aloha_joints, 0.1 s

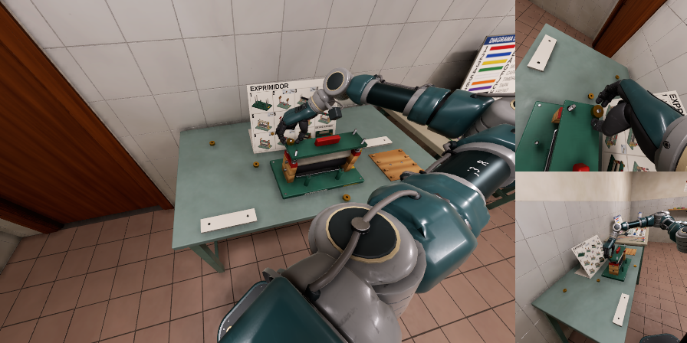R joints 67 108 -74 102 125 -57 -55, 371 -467 193, 0 0 -100, 77 63 0, 32, tips 15 23 124, 24 70 125, 6 71 125, -10 40 66, -21 39 59. Torso joints 694. Base. Head -43 52. Camera 106 -58 609, 45 -42 -79, -68 -73 0
[1.166, 1.877, -1.300, 1.786, 2.183, -1.002, -0.957, 0.33, 0.015, 0.023, 0.124, 0.024, 0.070, 0.125, 0.006, 0.071, 0.125, -0.010, 0.040, 0.066, -0.021, 0.039, 0.059, 0.694, 0.000, 0.000, 0.000, -0.751, 0.900]

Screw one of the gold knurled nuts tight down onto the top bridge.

[1.166, 1.882, -1.298, 1.793, 2.183, -1.002, -0.954, 0.24, 0.015, 0.028, 0.124, 0.024, 0.066, 0.125, 0.006, 0.066, 0.125, -0.010, 0.040, 0.065, -0.021, 0.039, 0.060, 0.694, 0.000, 0.000, 0.000, -0.750, 0.900]
